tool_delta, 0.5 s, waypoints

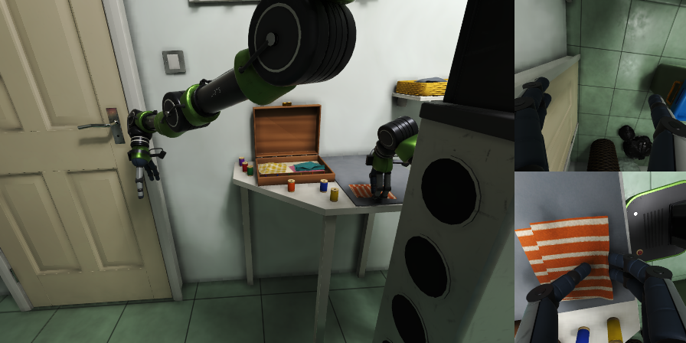R 386 397 726, 0 100 0, -10 0 -99, 23, tips 0 -21 145, 12 19 146, -12 19 146. L -422 382 815, 0 100 0, 7 0 -100, 126, tips 0 75 145, 12 -74 147, -12 -74 147. Base. Camera 1200, -1 39 92, 100 4 0

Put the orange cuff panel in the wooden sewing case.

R500493502499500500487t500507500i500493500m500493500 L500500500 B500500500
